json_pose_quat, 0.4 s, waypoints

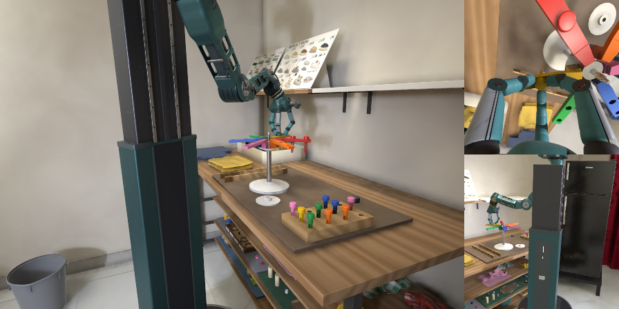R 20 516 236, 0 -1 -100, -62 -79 1, 23, tips 0 -22 151, 15 9 150, -17 10 152. Base. Camera 649 -476 401, -66 72 -21, 74 67 -3
{"arm": {"position": [0.020, 0.516, 0.236], "rotation": [0.005, 0.945, -0.326, 0.004], "gripper": 0.023, "thumb": [0.000, -0.022, 0.151], "index": [0.015, 0.009, 0.150], "middle": [-0.017, 0.010, 0.152]}, "base": [0.000, 0.000, 0.000]}

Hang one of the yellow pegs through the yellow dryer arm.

{"arm": {"position": [0.024, 0.511, 0.261], "gripper": 0.027, "index": [0.020, 0.012, 0.151], "middle": [-0.019, 0.011, 0.152]}}
